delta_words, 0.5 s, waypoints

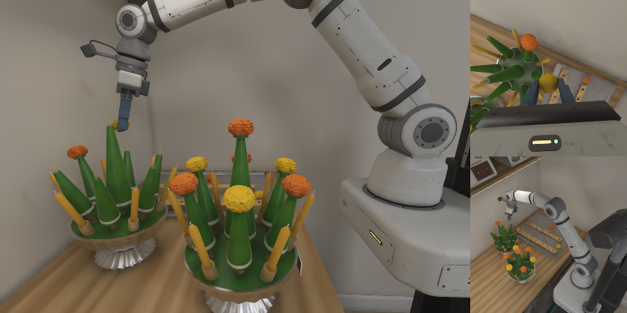R -276 74 585, -25 97 -4, -42 -7 91, 38. Base. Camera 1156, 0 26 96, 100 0 0

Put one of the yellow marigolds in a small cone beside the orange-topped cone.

R left 58 up 3 near 172 tipaway 7 cw 20 tipright 4 close 4 B500500500
